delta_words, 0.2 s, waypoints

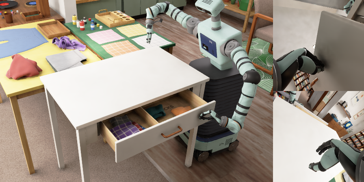R 113 880 2019, 0 100 0, -21 0 -98, 40, tips 13 13 105, 18 66 105, 4 65 105. L 406 1090 1388, -88 44 20, 42 90 -10, 0, tips 11 -33 105, 18 -39 104, 3 -41 105. Base. Camera 1853, 1 55 84, 100 -2 0

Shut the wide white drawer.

R right 0 tipaway 0 open 1t500500500i500500500m500500500 L left 10 down 1 away 17 tipaway 0t501497498i500497500m500500499 B500500500
